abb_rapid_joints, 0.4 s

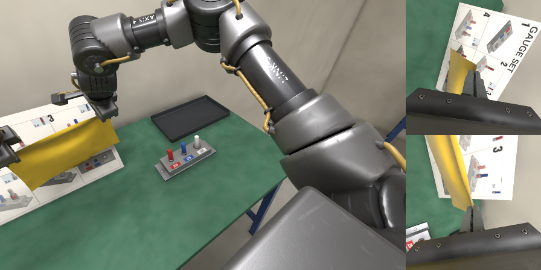R joints 117 11 -116 87 -56 -6 67, 694 -78 248, 60 10 -80, 78 14 61, 2. L joints 120 14 -116 98 -70 -11 -88, 653 150 247, 60 10 -79, 78 14 61, 3. Torso joints 704. Base. Camera 117 -50 587, 59 -45 -67, -61 -79 0
T_ROB_R: MoveAbsJ [117.4,10.9,-115.8,86.7,-56.2,-6.3,67.2], vmax, fine, tool0;
T_ROB_R: g_MoveTo 2.4;
T_ROB_L: MoveAbsJ [120.1,14.3,-115.7,98.1,-69.6,-11.0,-87.8], vmax, fine, tool0;
T_ROB_L: g_MoveTo 2.7;
Set_torso [704.1];
Set_base [0.0,0.0,0.0];

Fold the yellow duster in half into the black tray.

T_ROB_R: MoveAbsJ [117.3,10.9,-115.8,86.8,-56.3,-6.5,67.4], vmax, fine, tool0;
T_ROB_R: g_MoveTo 4.3;
T_ROB_L: MoveAbsJ [120.1,14.4,-115.7,98.1,-69.6,-11.0,-88.0], vmax, fine, tool0;
T_ROB_L: g_MoveTo 5.8;
